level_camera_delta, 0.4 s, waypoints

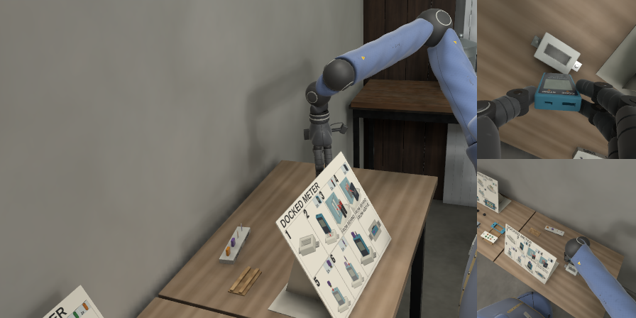R 194 752 1536, 1 100 1, 2 1 -100, 50, tips 0 -36 176, 15 36 178, -15 37 178. Base. Camera 894, -4 40 91, 100 10 0

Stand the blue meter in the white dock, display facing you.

R534511506499550500485t500524493i500481495m500479495 B500500500
